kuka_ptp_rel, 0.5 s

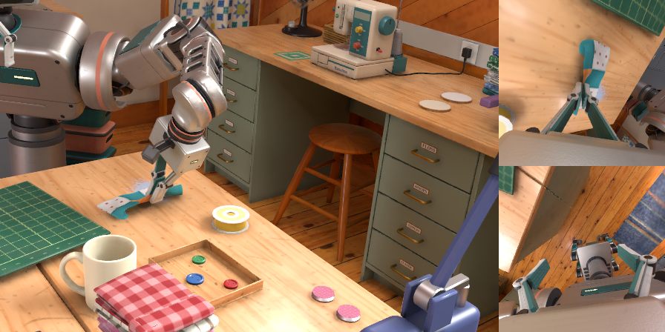R joints 152 -1 -72 86 -105 136 -133, 414 61 194, 0 0 -100, 0 -100 0, 144. L joints -21 133 26 54 -79 132 86, 608 535 27, -28 -38 -88, -51 -72 47, 2. Torso joints 115. Camera 1769 878 630, -91 -12 -40, -16 98 7

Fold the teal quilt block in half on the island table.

R: PTP_REL {A1 0.00, A2 -0.02, A3 -0.03, A4 -0.05, A5 0.00, A6 0.00, A7 -0.04}
L: PTP_REL {A1 -0.53, A2 0.15, A3 -0.37, A4 -1.37, A5 -0.06, A6 0.67, A7 -1.06}
L: GRIP(5.5)
